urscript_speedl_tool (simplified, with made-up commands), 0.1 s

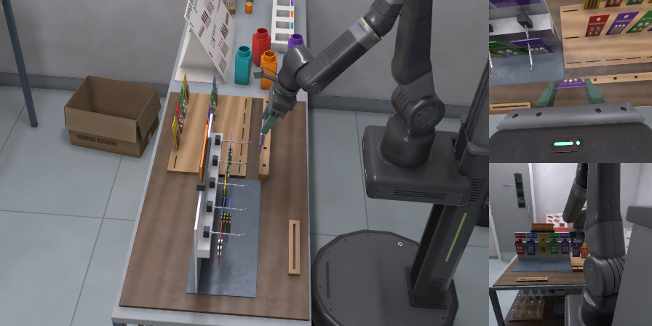R 110 1161 1430, -35 94 2, 5 0 100, 54. Base. Camera 1375, 3 68 73, 100 -4 0

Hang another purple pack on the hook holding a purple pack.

speedl(in_tool([0.003, -0.053, 0.005, 0.00, 0.00, 0.00]), a=5)
rq_move(142)
set_base([0.000, 0.000, 0.00])
